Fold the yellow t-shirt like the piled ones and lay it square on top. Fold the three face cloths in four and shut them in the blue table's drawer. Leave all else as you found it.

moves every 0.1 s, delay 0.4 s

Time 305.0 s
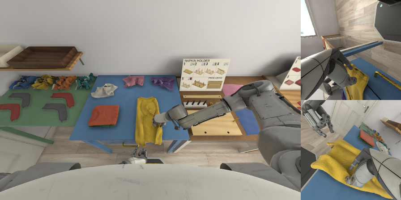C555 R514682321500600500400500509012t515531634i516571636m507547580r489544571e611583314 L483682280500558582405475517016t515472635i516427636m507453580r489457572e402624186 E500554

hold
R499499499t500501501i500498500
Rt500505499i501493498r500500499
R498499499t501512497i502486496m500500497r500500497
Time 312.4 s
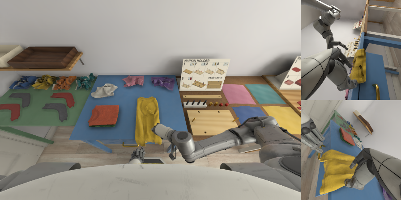C555 R512666302495596526419481555024t514523634i516578636m507547580r489543571e621607287 L480683279500558582418547466028t514479634i516419635m507453580r489457572e428617165 E500554

R500503493503505503500i500501500 L499501502500497496500e493502504
R502504486506508506500t500499500 L499502501500495493500
R502503487505506505500 L500501499500496495500e498502502
hold
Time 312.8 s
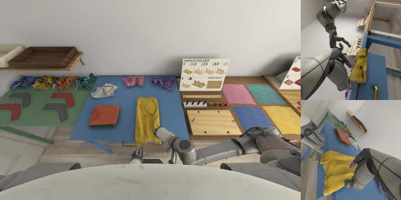C554 R512666300492595531424473560026t514522634i516580636m507547580r489543571e621612278 L480683279500557582424553463028t514480634i516418635m507453580r489457572e427617167 E500554

R499501498501502501500t500499500i500501500 L500499500500499499500i500499500e490502504
R500503494503505504500t500498500i500502500 L499501501500497495500
R501506486506509508500t500499500i500501500 L499502500500495492500t500501500i500498500
R503509481508512509500t500498500i500502500e495515465 L499502500500494490500
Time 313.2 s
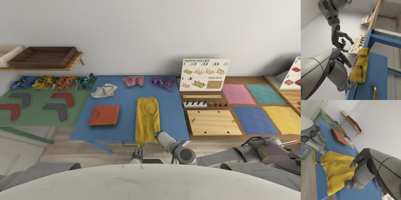C554 R513668296489592538431465564027t514521634i517581636m507547580r489543571e622617268 L480684280499557582429558459030t513481634i516417635m507453580r489457572e425618168 E500554

R503509481508512509500t500498500 L500502499500493491500
R501506489505507505500 L500502500500495494500e497504505
Le488504507
R499501500501501501500t500499500i500501500 L499500501500500499500t500502500i500499500e486503508
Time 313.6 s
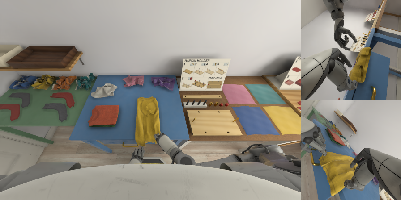C555 R513669292486589544441457568029t513520634i517582636m507547580r489543571e622620260 L480685279500558582437563455032t513482634i516416635m507453580r489457572e423619169 E500554

R500504495503505504500t500498500i500502500 L499501501500498496500e494503506
R501509490506509507500t500499500i500501500 L500502500500495492500i500498500
R501511488508511509500t500498500i500502500 L500503500500493490500t500501500
R500511491508510509500 L499503501500494489500t500502500i500498500
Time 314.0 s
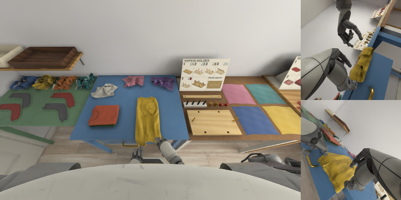C554 R514671289484585551450449570031t513518634i517583636m507547580r489543571e620624253 L480685280499558582444568452032t513482634i516416635m507453580r489457572e421621172 E500554

R500513493507507510500t500497500i500503500 L499504502499497486500
R500515495506505510500t500499500i500501500 L498504502498499484500t500502500i500498500
R499517496506504510500t500497500i500503500 L498505502498500483500t500502500
R499518496506503510500t500498500i500502500 L499505502498500483500
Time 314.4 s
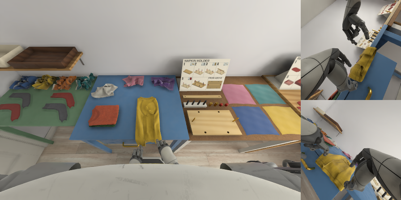C554 R514675285482578560465438570034t513516634i517585636m507547580r489543571e616628246 L480686280500558582456573448035t513484634i516414635m507453580r489457572e421622174 E500554

R498519496506503511500t500497500i500503500 L500505503498500483500t500502500i500498500e486508517
R498521497506504510500 L499506502497500483500t500502500
R497522498506504510500t500498500i500502500 L499506503498500483500t499502500i500497500
R497520499505503510500t500498500 L499506503498500484500
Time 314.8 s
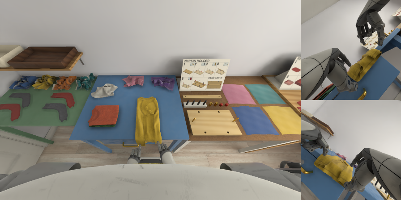C555 R514681283476568569481427565037t513514634i517588636m507547580r489543571e611632241 L480688281513558580475580446038t513486634i516412635m507453580r489457572e417625178 E500554

R498513499503502506500 L500504502499501490500i500499500
hold
L501500500500500500500
hold
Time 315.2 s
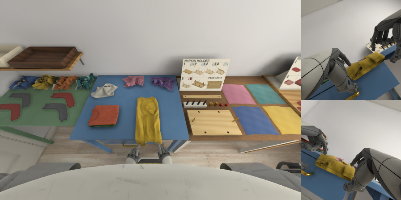C554 R513689282470557577496419558041t512512634i517590636m507547580r489543571e603636239 L480691282527556579496582443041t512488634i516409635m507453580r489457572e412628185 E500554

hold
hold
R500500501
L500500500
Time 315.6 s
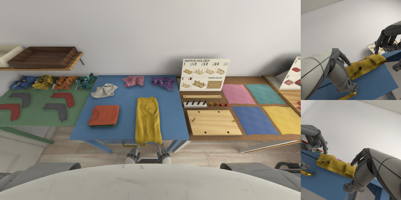C554 R513692282469554578500418557042t512511634i516591636m507547580r489543571e599638239 L481691282531554578500582443042t512489634i516409635m507453580r489457572e411629188 E500554

hold
hold
L489489497498500500500i500502500
L477478493496500500500t500499500i500503500
L470474491495500500500t500493500i501509500m500500498r500500498
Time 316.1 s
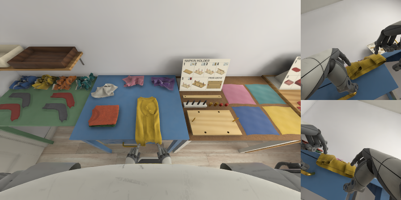C554 R513692282469555578499418557042t512511634i516591636m507547580r489543571e599638239 L481692282531555578500582443042t512489634i516409635m507453580r489457572e412629188 E500554

L471474491495500500500t500499500i500502500m499500500r500499500
L472474491495500500500t500497500i500502500e477471480
L472474492495500500500i500502500m500500501r500500501e477470482
L471474492495500500500t500494500i501509500m500500498r500500498e479469482
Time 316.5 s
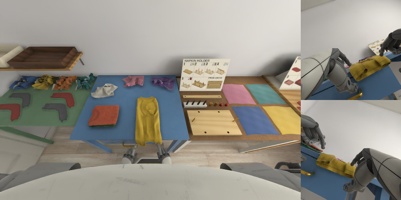C555 R513692282469555578499418557042t512511634i516591636m507547580r489543571e599638239 L475686280531558576500579439041t512489634i516411635m507453580r489457572e407625183 E500554

L473476493495500500500t500501500i500502500m501500500r500501500e483470484
L484485495t500498500m500500501e490481491
L495494499r500500501e496494497
L500499501
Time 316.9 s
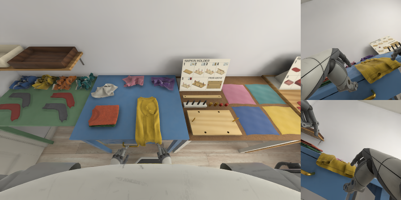C554 R513692282469555578499418557042t512511634i516591636m507547580r489543571e599638239 L462675276531564571500574433035t513485634i516416635m507453580r489456571e398613175 E500554

hold
hold
L502499500
L506498500500503498500e499501502
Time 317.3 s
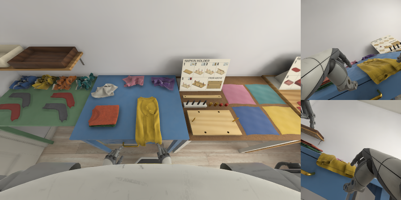C554 R513691282469555578499418557042t512511634i516591636m507547580r489543571e599638239 L457670275531566568500572430032t513483634i516417635m507453581r489457571e393604170 E500554

L512496500500507497500e496501504
L518494500500512496500e494502507
L523493498500515495500e493503508
L527494494498518494500e491503510
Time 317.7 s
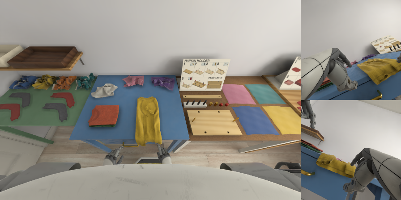C554 R513691282469555578499418557042t512511634i516591636m507547580r489543571e600638239 L457670275531566568500572430032t513483634i516417635m507453581r489456571e393604170 E500554

L529495491495521494500e489504513
L530497487493523496500e487504515
L528501483490524498500e486504517
L524505481487523502500e484504519
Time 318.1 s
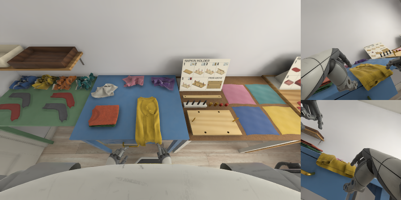C554 R513692282469555578499418557042t512511634i516591636m507547580r489543571e599638239 L466667274547564561492572431032t513483634i516417635m507453581r489456571e392605172 E500554

L518510480485521506500e483504520
L510513481483517510500
L502516485483511514500e483502523
L494517491485506516500e484502523
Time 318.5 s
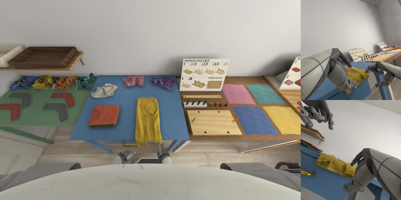C554 R513692282469555578499418557042t512511634i516591636m507547580r489543571e599638239 L479667266566567534471564429032t513483634i516417635m507453581r489456571e387607177 E500554

L487516497488500518500e484501523
L482511506492493519500e484501522
L479506514497487518500e486500522
L478499520502483514500e487499521
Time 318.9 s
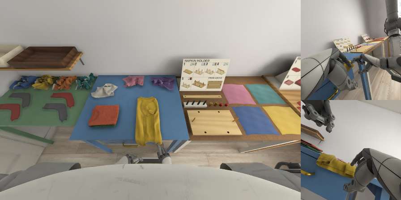C554 R513692282469555578499418557042t512511634i516591636m507547580r489543571e599638239 L482674258557582503447539425032t513482634i516417635m507453581r489456571e381608185 E500554

L479491524506481510500e488499520
L481483526510481506500e488499519
L484477526514481502500e490498517
L487473524516482498500e491498516
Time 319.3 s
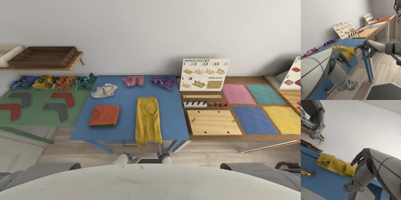C555 R513692282469555578499418557042t512511634i516591636m507547580r489543571e600638239 L473679261534594500450518415032t513482634i516417635m507453581r489456571e375609195 E500554

L491470520517485494500e492498514
L494469516516488492500e493498512
L496471512515491492500e495498511
L497475509513493492500e496498509
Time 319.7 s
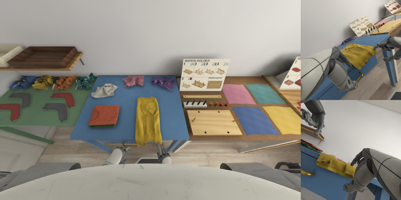C555 R513692282469555578499418557042t512511634i516591636m507547580r489543571e600638239 L465671273524594523474529408032t513482634i516417635m507453581r489456571e370608203 E500554

L499480505510495493500e497499507
L500486503507497495500e498500505
L500493501
L501498500501500499500
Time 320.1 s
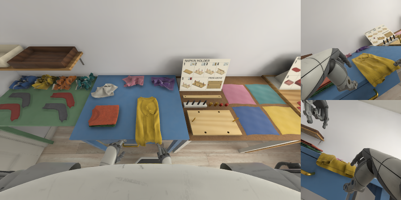C555 R513692282469555578499418557042t512511634i516591636m507547580r489543571e600638239 L462658281528583548494551414032t513482634i516417635m507453581r489456571e367607208 E500554

hold
hold
L507512497504500500500t500501500i500499500
L514525495507500500500t500502500i500498500
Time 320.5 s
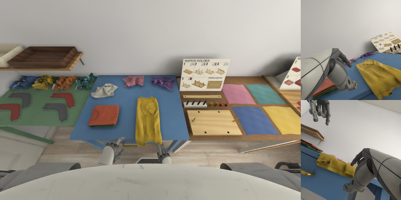C555 R513692282469555578499418557042t512511634i516591636m507547580r489543571e600638239 L461653282531577556500558419032t513482634i516417635m507453581r489456571e366606210 E500554

L517532494509500500500i500498500
L516532494509500501500i500498500
L516532495509500501500t500502500i500498500
L516532496510500500500
L516532498510501500500t500503500i500497500
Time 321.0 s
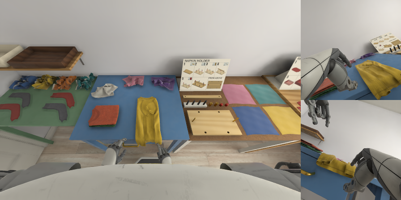C555 R513692282469555578499418557042t512511634i516591636m507547580r489543571e600638239 L464658281531574560501563422033t513483634i516416635m507453581r489456571e369610210 E500554

L515532499509501500500t500502500i500498500
L515532501506500500500t500502500i500497500
L515532503503500501500
L514530507502500501500t500503500i500497500
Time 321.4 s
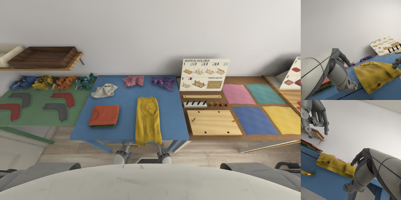C555 R513692282469555578499418557042t512511634i516591636m507547580r489543571e600638239 L471671280530564571501574433036t513485634i516414635m507453581r489456571e379621211 E500554

L512528510502500500500
L507517507i500499500
hold
L500500500
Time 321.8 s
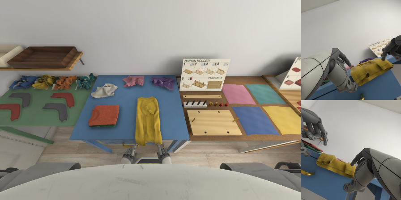C555 R513692282469555578499418557042t512511634i516591636m507547580r489543571e599638239 L477685280531556577500581441040t512487634i516411635m507453581r489456571e391631215 E500554

hold
R500500501
R500501507 L500501505
R500502513 L500502512
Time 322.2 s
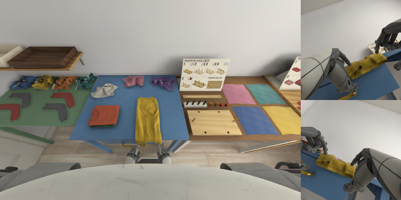C555 R513692282469555578499418557042t512511634i516591636m507547580r489543571e599638238 L481692283531554578501582443043t512490634i516409635m507453581r489456571e397635219 E500554

R500503516e498500513 L500501516
R501503517 L500501516
R500502517 L500501515
R500501517 L500501515
